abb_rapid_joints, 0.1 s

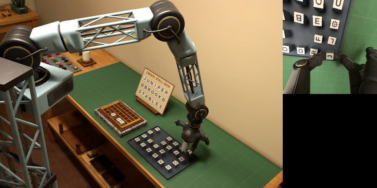R joints 55 73 4 87 -6 18 -29, 497 -545 52, 4 -1 -100, 95 -32 5, 20, tips 0 -23 176, 30 114 166, 0 21 178, -30 113 166. Torso joints 856. Camera -579 -743 1094, 76 34 -56, 44 -90 5
MoveAbsJ [54.5,73.4,3.6,86.8,-6.1,17.8,-29.2], vmax, fine, tool0;
g_MoveTo 20.3;
Set_thumb [0.0,-23.1,175.9];
Set_index [30.3,113.7,165.8];
Set_middle [0.0,20.5,178.2];
Set_ring [-30.3,112.8,165.9];
Set_torso [855.6];

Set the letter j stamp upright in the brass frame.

MoveAbsJ [53.9,70.1,4.6,90.6,-8.4,17.7,-32.1], vmax, fine, tool0;
g_MoveTo 5.4;
Set_thumb [0.0,-19.6,174.7];
Set_index [30.3,110.4,168.0];
Set_middle [0.0,15.0,176.4];
Set_ring [-30.3,111.1,168.1];
